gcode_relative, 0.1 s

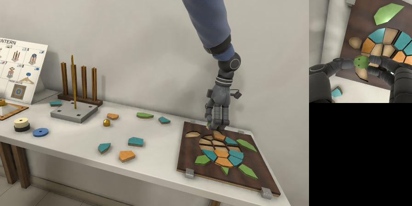R 527 -1050 60, -1 1 -100, -100 6 1, 35, tips 0 -29 158, 15 29 160, -15 28 160. Base. Camera -91 -711 409, 91 -13 -39, -9 -99 11

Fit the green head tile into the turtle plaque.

G91 G1 X5.4 Y-13.1 Z-3.2 A0.2 B-0.1 C-3.8 S19.6
